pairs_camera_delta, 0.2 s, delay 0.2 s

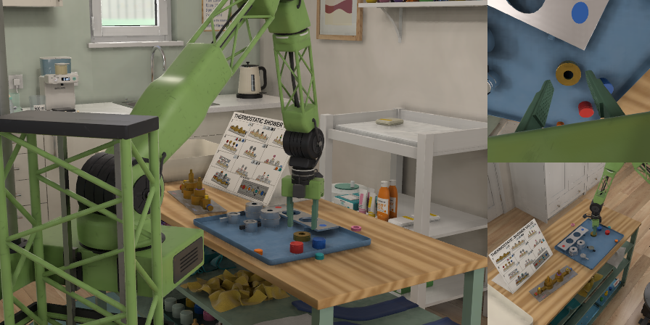R 165 180 2029, 0 98 20, 93 7 -36, 58. Base. Camera 628, 0 -98 -20

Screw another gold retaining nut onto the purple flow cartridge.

position x=+0 y=+2 z=+1 rotation rx=-0.1 ry=+0.0 rz=-0.3 | base forward=+0 left=+0 turn_left=+0.0
